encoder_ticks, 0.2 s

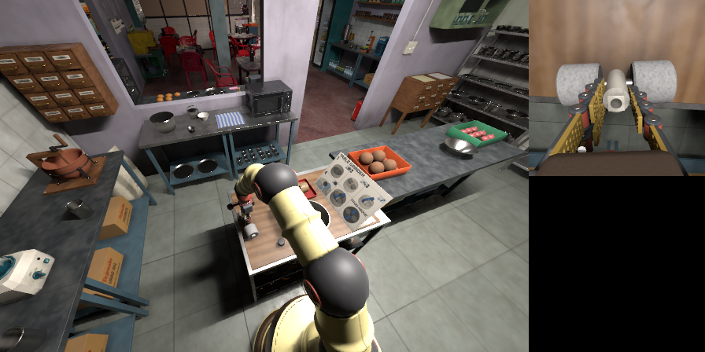R joints -26 33 36 75 0 36 92, 594 277 107, 0 0 -100, -92 -40 0, 32. Torso joints 354. Base. Camera 59 194 1026, 69 -2 -72, -3 -100 0
1752,2421,2452,2906,2050,2457,3100,32,354,0,0,2048

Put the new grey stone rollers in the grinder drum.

1752,2388,2444,2923,2050,2481,3101,0,354,0,0,2048
